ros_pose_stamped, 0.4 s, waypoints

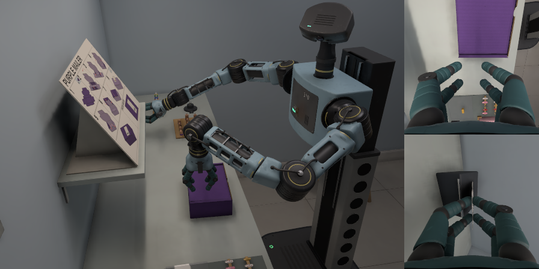R 706 -498 877, 90 -15 -42, 42 -7 91, 0, tips 19 -5 130, 19 8 130, -19 9 131, -19 -4 131. L 533 156 926, -2 -14 -99, -99 12 0, 33, tips 19 25 131, 19 -25 131, -19 -24 131, -19 24 131. Base. Camera 677 1056 1620, -15 -86 -49, -98 19 -4
right_pose: {position: {x: 0.7060, y: -0.4980, z: 0.8769}, orientation: {x: 0.643, y: 0.546, z: 0.348, w: 0.410}}
right_gripper: {position: 0.0000}
right_thumb: {thumb_x: 0.0185, thumb_y: -0.0051, thumb_z: 0.1298}
right_index: {index_x: 0.0186, index_y: 0.0078, index_z: 0.1304}
right_middle: {middle_x: -0.0186, middle_y: 0.0085, middle_z: 0.1305}
right_ring: {ring_x: -0.0186, ring_y: -0.0040, ring_z: 0.1308}
left_pose: {position: {x: 0.5334, y: 0.1557, z: 0.9256}, orientation: {x: 0.663, y: -0.745, z: 0.046, w: 0.051}}
left_gripper: {position: 0.0331}
left_thumb: {thumb_x: 0.0186, thumb_y: 0.0246, thumb_z: 0.1308}
left_index: {index_x: 0.0186, index_y: -0.0247, index_z: 0.1306}
left_middle: {middle_x: -0.0186, middle_y: -0.0242, middle_z: 0.1308}
left_ring: {ring_x: -0.0186, ring_y: 0.0241, ring_z: 0.1310}
base: {forward: 0.0000, left: 0.0000, turn_left: 0.000}

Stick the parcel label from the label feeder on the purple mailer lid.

right_pose: {position: {x: 0.6421, y: -0.4488, z: 0.9233}, orientation: {x: 0.635, y: 0.547, z: 0.354, w: 0.414}}
right_thumb: {thumb_x: 0.0185, thumb_y: -0.0016, thumb_z: 0.1285}
right_index: {index_x: 0.0186, index_y: 0.0007, index_z: 0.1272}
right_middle: {middle_x: -0.0186, middle_y: 0.0009, middle_z: 0.1271}
right_ring: {ring_x: -0.0186, ring_y: 0.0033, ring_z: 0.1273}
left_pose: {position: {x: 0.5336, y: 0.1559, z: 0.9255}, orientation: {x: 0.664, y: -0.745, z: 0.046, w: 0.051}}
left_gripper: {position: 0.0258}
left_thumb: {thumb_x: 0.0186, thumb_y: 0.0218, thumb_z: 0.1309}
left_index: {index_x: 0.0186, index_y: -0.0219, index_z: 0.1304}
left_middle: {middle_x: -0.0186, middle_y: -0.0224, middle_z: 0.1306}
left_ring: {ring_x: -0.0186, ring_y: 0.0223, ring_z: 0.1308}
